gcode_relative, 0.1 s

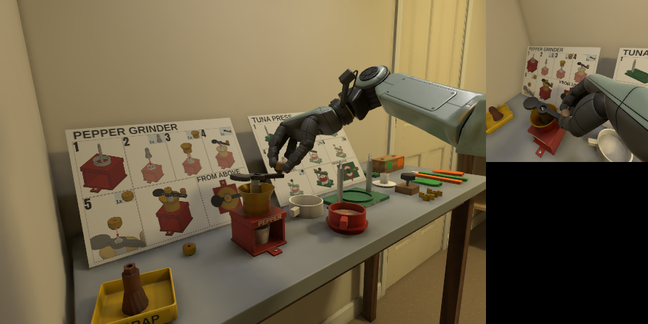R 483 74 1024, -6 63 -77, 98 18 6, 12, tips 20 40 148, 31 71 149, 7 71 149, -14 52 67. Camera 40 459 1152, 83 -53 -20, -55 -84 -5

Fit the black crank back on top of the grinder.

G91 G1 X-0.1 Y0.9 Z-0.6 A0.0 B0.0 C0.0 S0.0
